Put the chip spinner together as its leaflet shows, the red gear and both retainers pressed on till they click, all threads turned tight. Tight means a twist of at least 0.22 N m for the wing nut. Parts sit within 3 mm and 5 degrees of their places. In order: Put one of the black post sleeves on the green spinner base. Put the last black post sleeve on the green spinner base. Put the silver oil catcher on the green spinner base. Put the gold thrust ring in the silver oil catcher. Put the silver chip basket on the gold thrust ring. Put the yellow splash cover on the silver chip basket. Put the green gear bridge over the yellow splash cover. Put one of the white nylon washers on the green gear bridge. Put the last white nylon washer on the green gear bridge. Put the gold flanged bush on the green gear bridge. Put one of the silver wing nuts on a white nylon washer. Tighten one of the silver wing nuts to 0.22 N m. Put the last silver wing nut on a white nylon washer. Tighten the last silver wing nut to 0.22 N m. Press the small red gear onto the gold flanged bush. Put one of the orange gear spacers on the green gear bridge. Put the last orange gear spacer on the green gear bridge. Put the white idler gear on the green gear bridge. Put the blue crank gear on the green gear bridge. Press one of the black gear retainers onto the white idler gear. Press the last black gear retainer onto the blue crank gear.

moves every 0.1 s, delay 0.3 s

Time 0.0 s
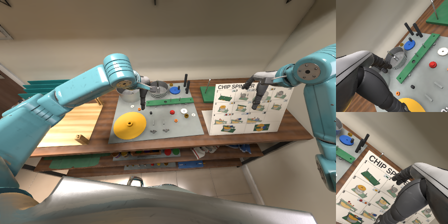C552 R587582335500600500512500599096t515488623i521606624m504606625e614578262 L477591342500600500488500401096t515512623i521394624m504394625e407566299 E507552

hold
R500497500 L500497500
R500491500e500491499 L500491500e505501497
R500482500e500482498 L500482500e508499494
R500475499e499476499 L500476499e509493494
R500473499e499475500 L500473499e509489496
R500475500e499476500 L500475500e508487496
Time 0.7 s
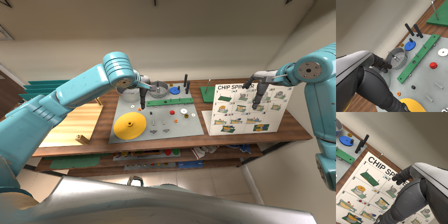C552 R587581335500600500512500599096t515488623i521606624m504606625e614578263 L478590343500600500488500401096t515512623i521394624m504394625e409569299 E507552

R500478501e499477499 L500478501e506487496
R500480500e499479498 L500480500e506487495
R500479500e499478498 L500479500e506487495
R500480500e499479497 L500480500e507488494
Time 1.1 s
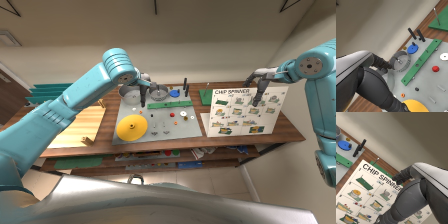C552 R587579337500600500512500599096t515488623i521606624m504606625e614577265 L478589345500600500488500401096t515512623i521394624m504394625e412573299 E507552

R500485500e499481495 L500485500e507491493
Re499490496 Le506499494
R500499501
hold
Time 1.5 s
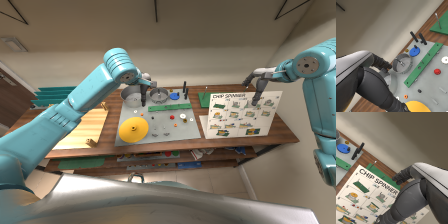C552 R588581338500600500512500599096t515488623i521606624m504606625e614577265 L478591346500600500488500401096t515512623i521394624m504394625e415578298 E507552

hold
hold
hold
E494500
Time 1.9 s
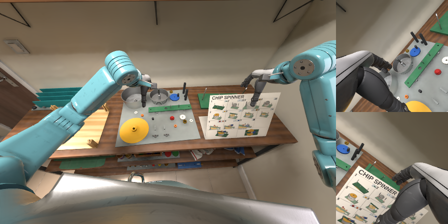C552 R588582339500600500512500599096t515488623i521606624m504606625e613578265 L478591346500600500488500401096t515512623i521394624m504394625e416579297 E507552

E475498
E446496
E413494
E384493
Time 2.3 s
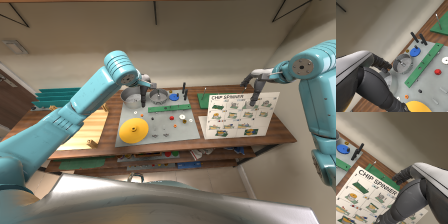C551 R584582341500600500509500600096t515488623i521606624m504606625e612578268 L474591345500600500491500400096t515512623i521394624m504394625e414579295 E505552

E363492
E353491
E355491
E369491
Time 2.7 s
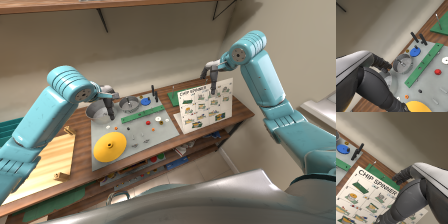C550 R529582365500600500465500594096t515488623i521606624m504606625e586578311 L428592322500600500535500406096t515512623i521394624m504394625e395580250 E480550

E394493
E427495
hold
hold
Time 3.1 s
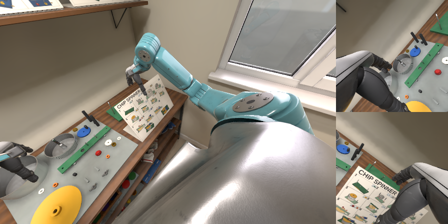C548 R450583357500600500419500559096t515488623i521606624m504606625e527579344 L390593265500600500581500441096t515512623i521394624m504394625e402580187 E446548

hold
hold
hold
hold
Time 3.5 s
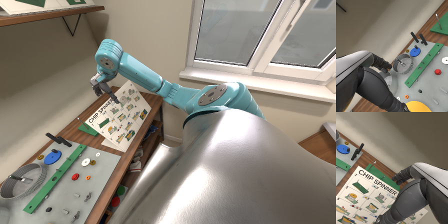C547 R433583348500600500412500547096t515488623i521606624m504606625e511579346 L386593249500600500588500453096t515512623i521394624m504394625e409581173 E438547

hold
hold
Ri501500500
Ri502500500m501500500
Rm502500500
Rm502500500
hold
Ri501500500
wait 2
B500499502
B501498509
B502495519
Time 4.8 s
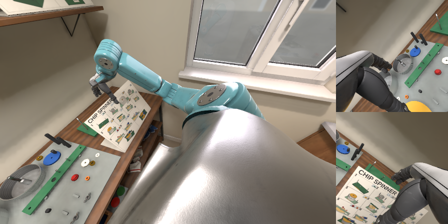C547 R433583348500600500412500547096t515488623i524605624m506606625e511579346 L386593249500600500588500453096t515512623i521394624m504394625e409581173 E438547

B503492530
B504489540
L500500501 B505487550
B505485558
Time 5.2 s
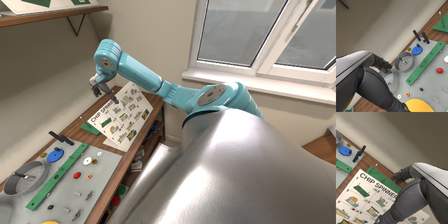C547 R433583348500600500412500547096t515488623i524605624m506606625e511579346 L386593249500600500588500453096t515512623i521394624m504394625e409581174 E438547

B506483565
B507481570
B508480574
B508480577
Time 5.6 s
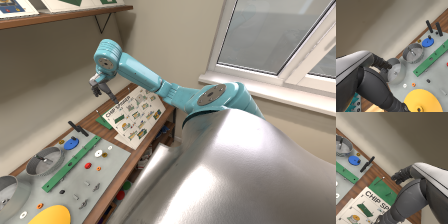C547 R433583348500600500412500547096t515488623i524605624m506606625e511579346 L386593249500600500588500453096t515512623i521394624m504394625e409581174 E438547

B509480579
R500500499 B509479578
B508480576
B507481573
